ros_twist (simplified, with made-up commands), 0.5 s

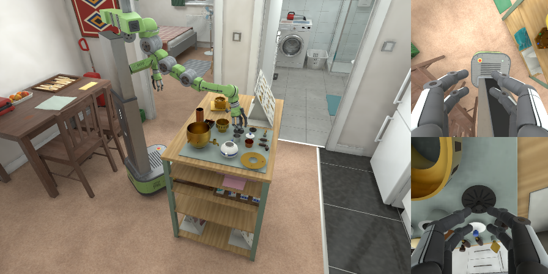R 374 -800 910, 11 -36 -93, 96 28 0, 27, tips 18 -22 147, 18 21 147, -18 21 147, -18 -21 147. L 237 134 894, 0 0 -100, 0 -100 0, 40, tips 18 28 146, 18 -28 146, -18 -28 146, -18 28 146. Base. Camera -604 -1744 1794, 47 66 -58, 80 -59 -2

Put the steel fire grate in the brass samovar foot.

right_twist: {linear: {x: 0.000, y: 0.001, z: -0.022}, angular: {x: 0.00, y: 0.00, z: 0.00}}
right_gripper: {position: 0.008}
right_thumb: {thumb_x: 0.000, thumb_y: 0.015, thumb_z: 0.000}
right_index: {index_x: 0.000, index_y: -0.014, index_z: 0.000}
right_middle: {middle_x: 0.000, middle_y: -0.014, middle_z: 0.000}
right_ring: {ring_x: 0.000, ring_y: 0.014, ring_z: 0.000}
left_twist: {linear: {x: 0.000, y: 0.000, z: 0.000}, angular: {x: 0.00, y: 0.00, z: 0.00}}
left_gripper: {position: 0.040}
left_thumb: {thumb_x: 0.000, thumb_y: 0.000, thumb_z: 0.000}
left_index: {index_x: 0.000, index_y: 0.000, index_z: 0.000}
left_middle: {middle_x: 0.000, middle_y: 0.000, middle_z: 0.000}
left_ring: {ring_x: 0.000, ring_y: 0.000, ring_z: 0.000}
cmd_vel: {linear: {x: 0.000, y: 0.000}, angular: {z: 0.000}}
